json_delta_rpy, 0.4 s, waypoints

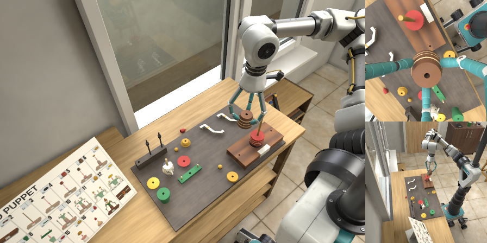R 370 -194 281, 0 1 -100, -41 91 1, 46, tips 0 -29 199, 26 16 199, -25 15 199. Base. Camera 67 329 950, 51 -40 -76, -68 -73 -7

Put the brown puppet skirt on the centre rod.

{"arm": {"position": {"x": 3.6, "y": -59.0, "z": 48.1}, "rotation": {"roll": -0.3, "pitch": 0.6, "yaw": -4.3}, "grip": 0.18, "thumb": {"thumb_x": 0.0, "thumb_y": 16.5, "thumb_z": -4.2}, "index": {"index_x": -22.0, "index_y": -16.0, "index_z": -8.0}, "middle": {"middle_x": 20.6, "middle_y": -12.3, "middle_z": -6.9}}}
